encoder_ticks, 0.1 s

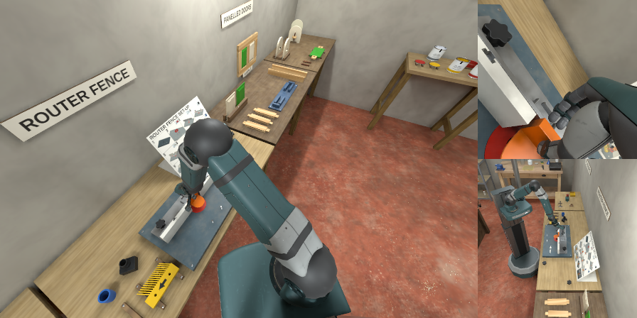R joints -38 51 111 -13 -23, 474 322 106, 11 -22 -97, 55 83 -12, 29, tips 15 22 124, 21 66 125, 4 66 125. Torso joints 830. Base. Camera 14 160 926, 62 -11 -78, -17 -99 0
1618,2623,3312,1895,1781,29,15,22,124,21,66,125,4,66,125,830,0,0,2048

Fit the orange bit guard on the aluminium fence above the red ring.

1619,2622,3310,1896,1781,14,16,28,123,21,68,125,4,68,125,830,0,0,2048
